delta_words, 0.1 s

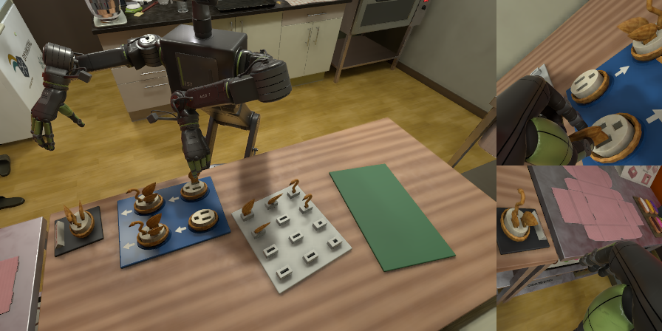R -553 531 615, 0 100 -1, -38 -1 -92, 96, tips 15 -12 123, 21 106 124, 4 106 125, -13 107 122, -28 104 102. L -163 633 556, 3 99 -15, -34 15 93, 0, tips 15 -36 124, 16 -57 126, 6 -44 68, -10 -41 61, -21 -40 55. Base. Camera 728, 1 73 68, 100 -2 0

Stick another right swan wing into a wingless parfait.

R right 0 L down 6 tipaway 0 open 1t500496499i501504499m500500500r500500500l500500500 B500500500
